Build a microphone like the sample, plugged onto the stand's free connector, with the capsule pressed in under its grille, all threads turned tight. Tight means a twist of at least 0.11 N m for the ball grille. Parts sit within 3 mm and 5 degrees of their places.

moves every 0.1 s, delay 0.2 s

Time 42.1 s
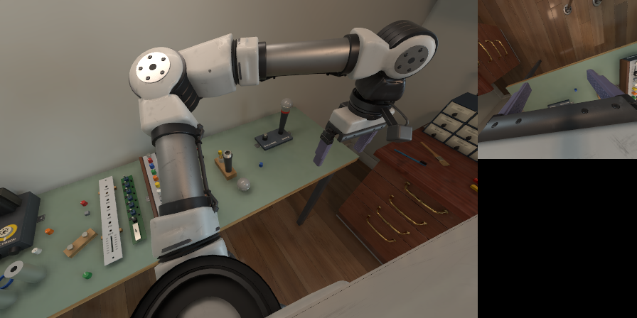C549 R559585327499600500407499464110e471539325

hold
R496502502
R489505506
R478510513
R468513519
R460516523
R456518525500500500460
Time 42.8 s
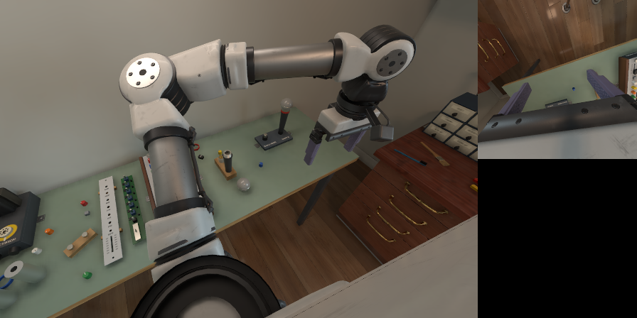C549 R549590332499600500407499464110e463543324

R455518527500500500460
R454518527500500500462
R454518526
R454518526
R455518527
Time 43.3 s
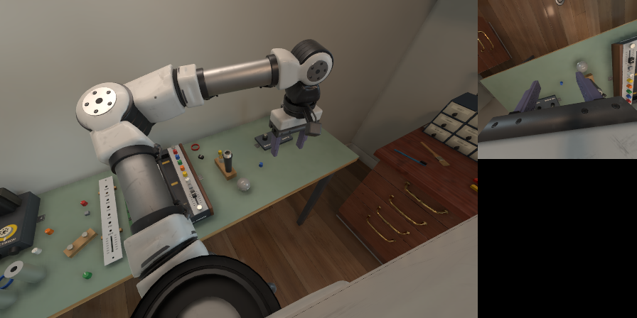C549 R526599346500600499407500464066e444552317

R455518527
R455519526
R455519526501500501500
R456521525
R457522525
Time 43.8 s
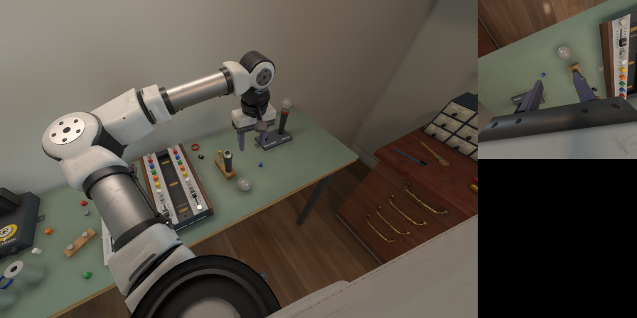C549 R503609359500600500407500464058e431561309

R464522521
R473521515
R485516508
R494509503
R499504501
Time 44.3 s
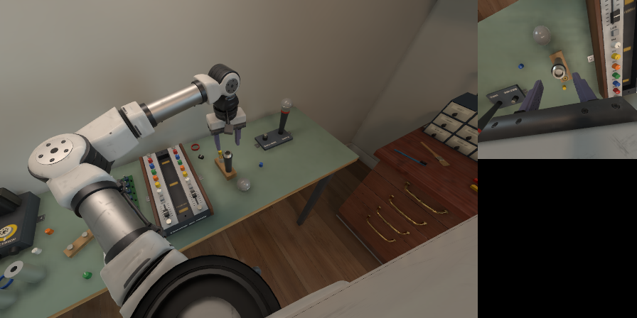C549 R489618367500600500407500464058e426567304

hold
hold
R501501500
R502507498
R503515496
R502522496
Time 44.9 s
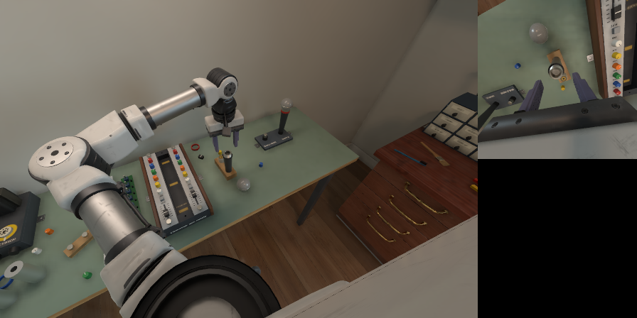C549 R489620367499600500407499464058e425568304

R500525498
R500523500
R500519500
R500511500
hold
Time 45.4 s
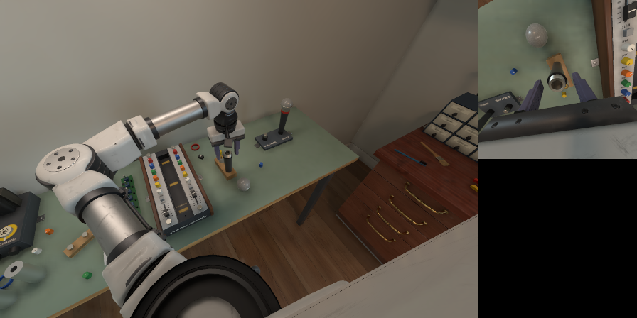C549 R490631366499600500407499464058e425573304

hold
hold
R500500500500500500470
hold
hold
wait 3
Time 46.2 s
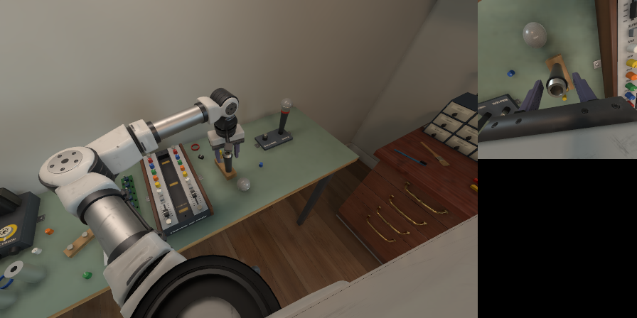C549 R490632366499600500407499464053e425574304

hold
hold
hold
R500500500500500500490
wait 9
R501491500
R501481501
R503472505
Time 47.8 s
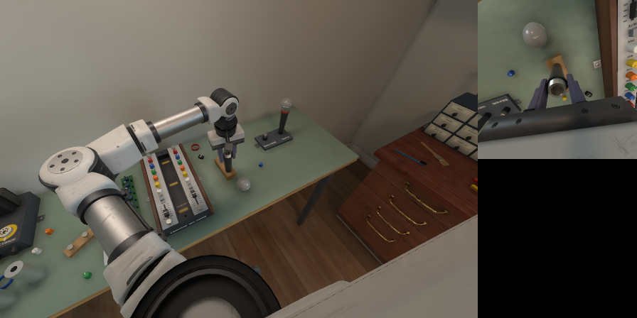C549 R490632366499600500407499464036e425573304

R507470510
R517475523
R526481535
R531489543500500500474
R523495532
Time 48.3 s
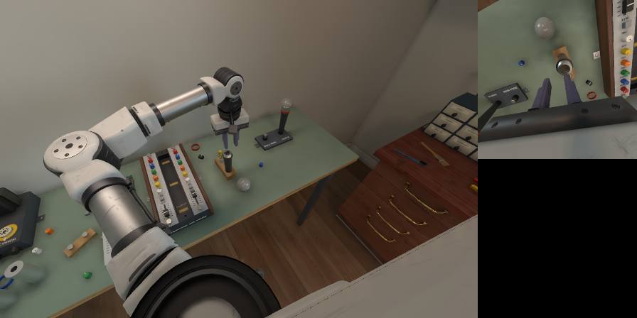C549 R496619375500600500407499464026e433567312

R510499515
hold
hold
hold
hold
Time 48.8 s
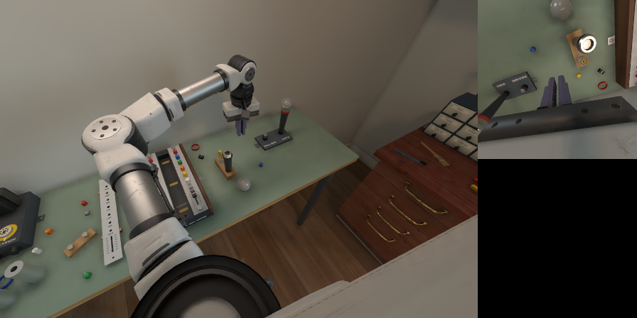C549 R502617383499600500407499464000e440566318

R495501493500500500540
R489502485500500500540
R481504474500500500540
R477506468500500500540
R477506468500500500539
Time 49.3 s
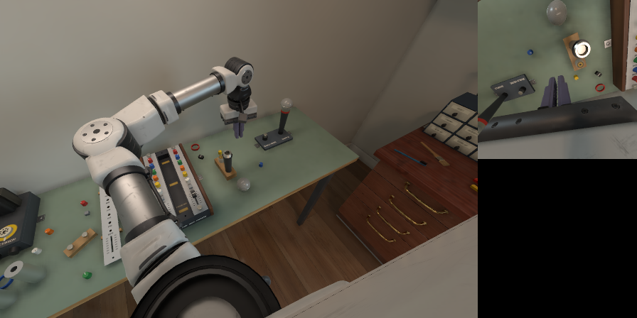C549 R498618377499600500407500464019e435566314

R482504474
R489502484
R495501493
R498501498
hold
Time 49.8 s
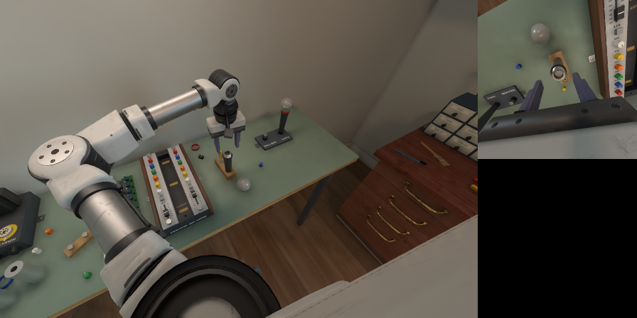C549 R490620366500600500407500464058e425567304

hold
hold
R500507499
R500514499
R499521499
R499523499
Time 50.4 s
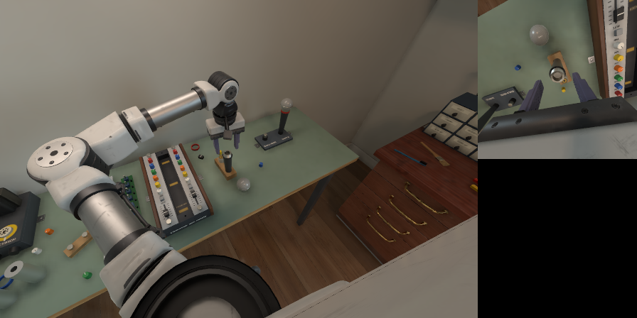C549 R490624366500600500407500464058e425568304

R499521499
R500516499
R500509499
hold
R500500500
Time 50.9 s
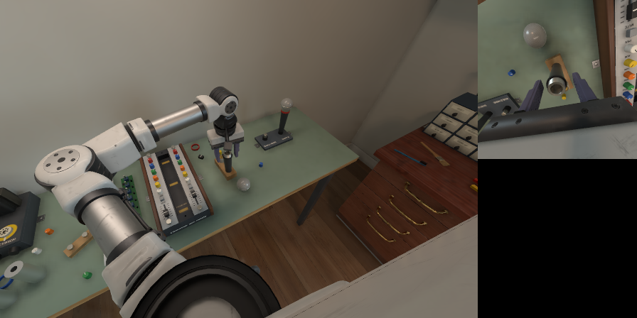C549 R489632365500600500407500464058e424573304

hold
R500500501500500500470
hold
R500500500
hold
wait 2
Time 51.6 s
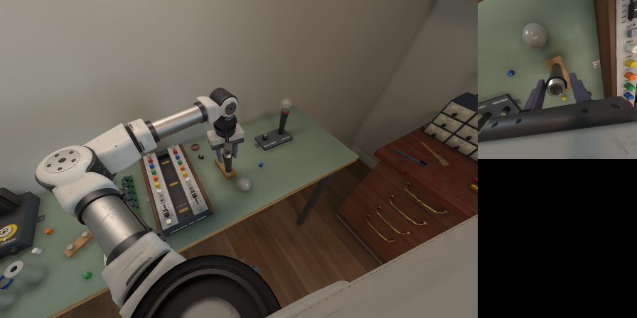C549 R489632365500600500407500464036e424573304

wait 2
R500491500500500500490
R501481501
R503472505
R508470511
R517473524
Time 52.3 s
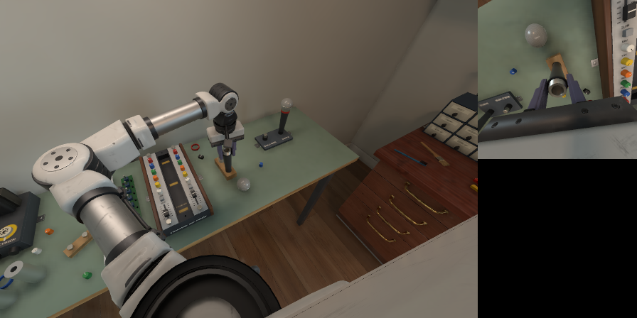C549 R490626366499600500407500464036e425569304

R526480536
R532488543
R533494546
R533497547
R533498547
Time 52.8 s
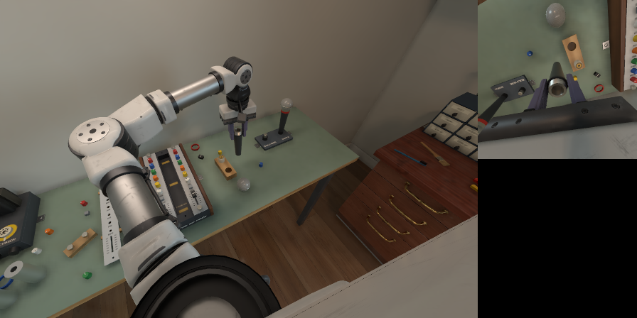C549 R504617386499600499407499464036e441565319

R533498546
R532498545
R527498538
R521498529
R511498517
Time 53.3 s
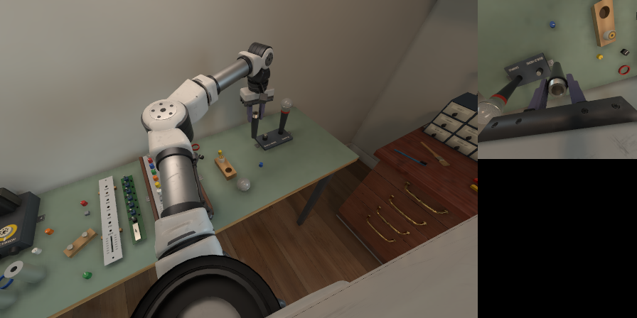C549 R518616406500600499407499464036e469565332

R504499508
R500499503
hold
hold
R500500500
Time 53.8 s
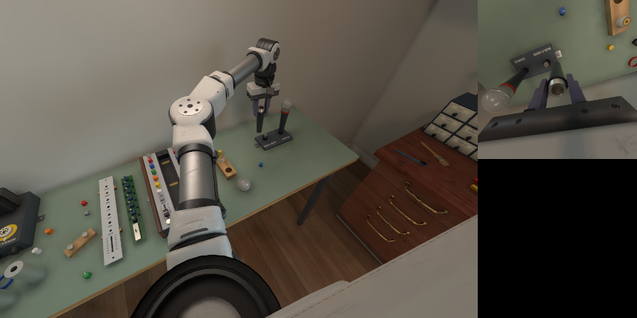C549 R522615411499600500407500464036e476565334

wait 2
R507501502
R514503505
R520506506499500501500
R520508506
R514512504
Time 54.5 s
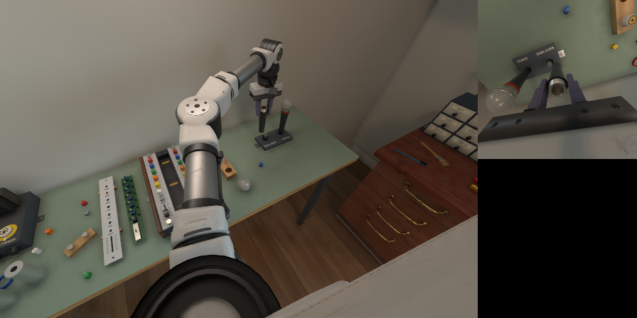C549 R527617413499600499407499464036e482566335

R506515503
R501514501
R501511500
R500509500
R500509500
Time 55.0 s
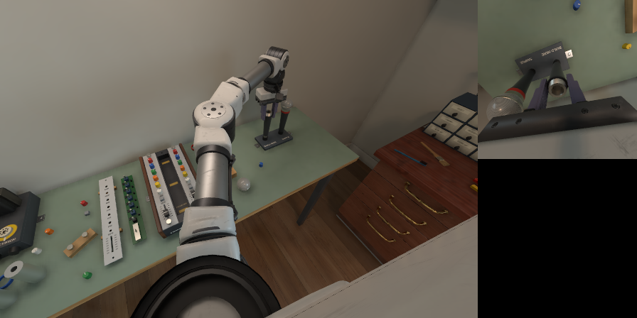C549 R530624414499600499407498464036e487569336

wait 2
R500501500
hold
R500502500
R500506500
R500510500
R500515500
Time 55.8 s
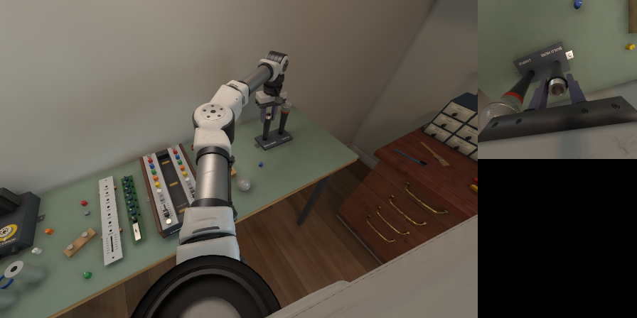C549 R530625414499600499407499464036e487570336

R500519500
R500519501
hold
R500512499
R500507499
